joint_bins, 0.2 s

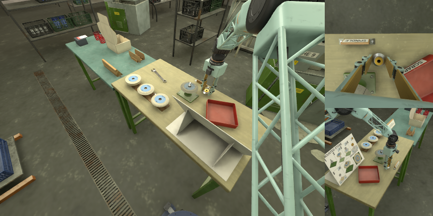R joints -36 57 74 0 50 -135, 802 560 35, 0 -1 -100, -15 -99 1, 55. Torso joints 160. Camera 34 265 725, 45 45 -77, 71 -70 0

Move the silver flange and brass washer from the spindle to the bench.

128 129 129 128 126 128 67 128
